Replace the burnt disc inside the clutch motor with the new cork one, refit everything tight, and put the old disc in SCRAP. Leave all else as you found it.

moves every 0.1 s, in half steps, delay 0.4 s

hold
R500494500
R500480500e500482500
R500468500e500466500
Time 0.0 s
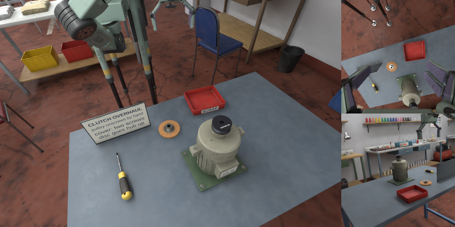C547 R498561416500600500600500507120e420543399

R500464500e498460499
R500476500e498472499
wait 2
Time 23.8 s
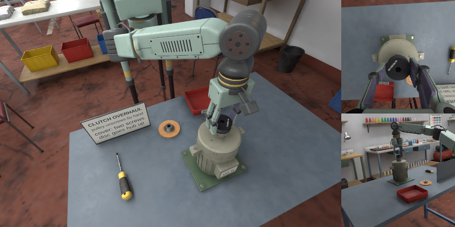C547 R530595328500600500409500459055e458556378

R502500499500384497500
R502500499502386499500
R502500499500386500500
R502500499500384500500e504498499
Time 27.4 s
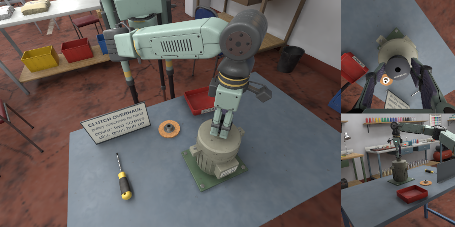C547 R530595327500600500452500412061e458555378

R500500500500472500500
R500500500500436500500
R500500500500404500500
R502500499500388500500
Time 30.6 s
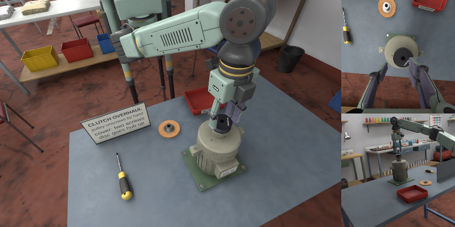C547 R528585322500600501592500540049e465557377

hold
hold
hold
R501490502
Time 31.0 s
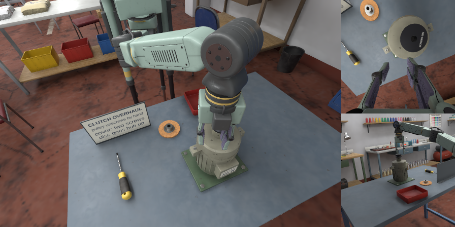C547 R520593312500600501600500490044e464560376

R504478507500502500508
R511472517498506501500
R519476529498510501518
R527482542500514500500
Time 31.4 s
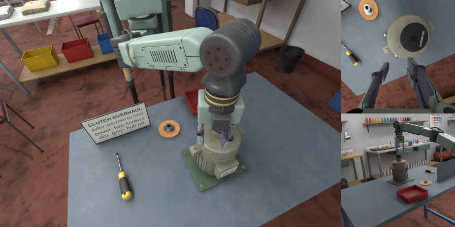C547 R520592312500600500600500490044e463560376

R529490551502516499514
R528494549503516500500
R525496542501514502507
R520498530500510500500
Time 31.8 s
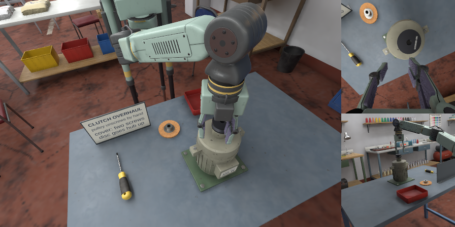C547 R522588315500600499599500486056e464557377

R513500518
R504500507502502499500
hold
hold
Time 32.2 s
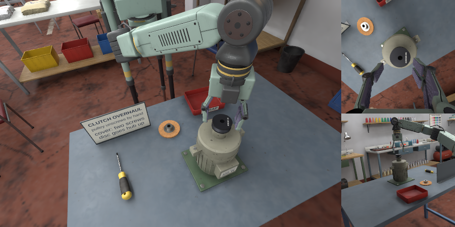C547 R528586325500600500597500475073e462556378

hold
R500500500500500500497
hold
R500504500
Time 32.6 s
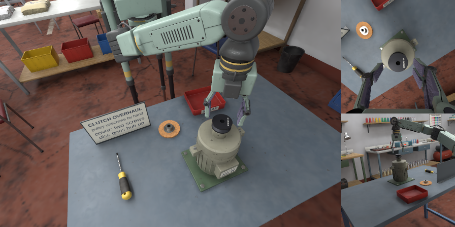C547 R530586327500600500596500473073e461556378

R500510500
R500526500
R500540500500500500495
R500540500
R500530500
R500514500
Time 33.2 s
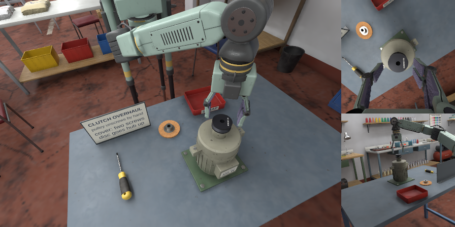C547 R530587327500600500596500473072e461556377

hold
hold
R501500502500500500478
hold
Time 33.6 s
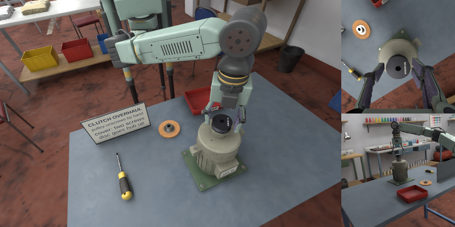C547 R530594327500600500596500473067e459560376

hold
hold
hold
hold
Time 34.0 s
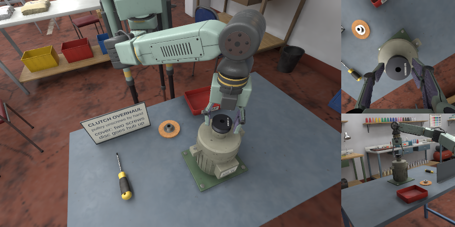C547 R530595328500600500596500473065e458560376

hold
hold
hold
hold
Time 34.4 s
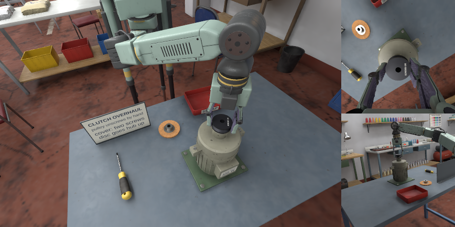C547 R530595328500600500596500473055e458560376

R502498499500468500500
R502496499500438500500
R502494499500424500500
R500494500500424500500
R500494503500448500500
R498494504500476500500
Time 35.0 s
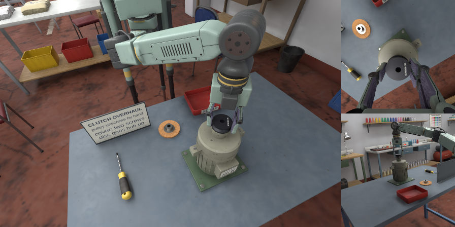C547 R530595328500600500598500481054e458561376

hold
hold
R498496501500494500510
R500496500500498500505
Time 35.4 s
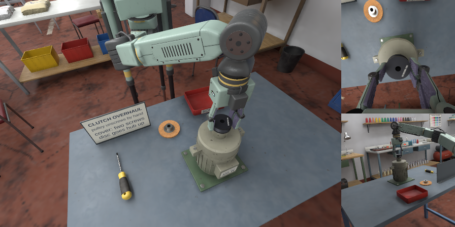C547 R530594327500600500597500524055e459561376

R500498500
hold
hold
R500504500
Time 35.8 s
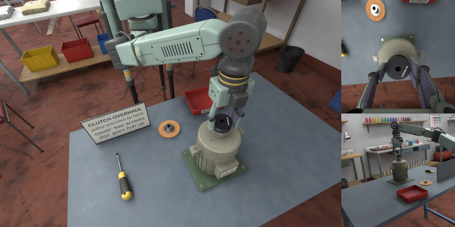C547 R530594327500600500596500528056e459561376

R500508500500500500485e498494501
hold
hold
hold
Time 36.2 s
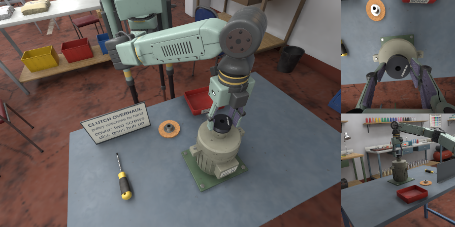C547 R530594327500600500596500528060e459561376

hold
hold
hold
R500498500
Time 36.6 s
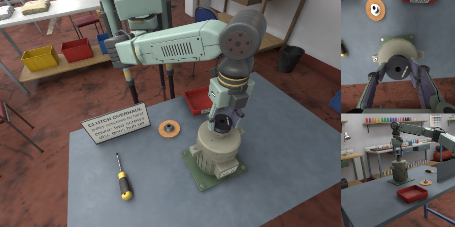C547 R530595327500600500596500528055e459560376

R500496500
R500494500
R500492500
hold
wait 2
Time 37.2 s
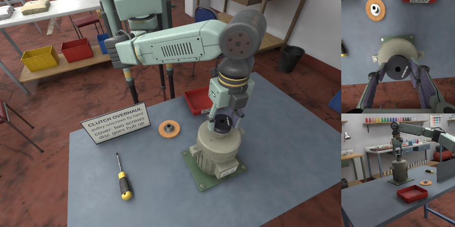C547 R530595327500600500596500528055e459560376

R498492501
R498484501
R500476500
R500474500
hold
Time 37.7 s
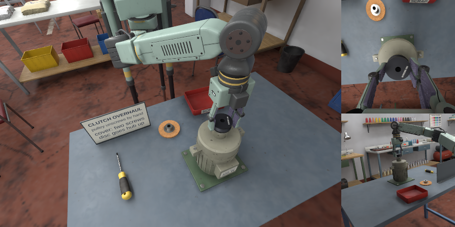C547 R530594327500600500596500528055e459560376

R498492501
R500496500
hold
R500496500
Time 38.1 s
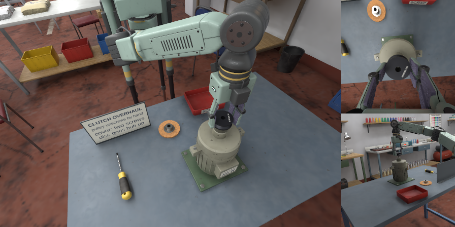C547 R530590327500600500596500528055e460558377

R499484498500502500500
R497472497500506500500
R493470485500518500500
R484482469500536500500
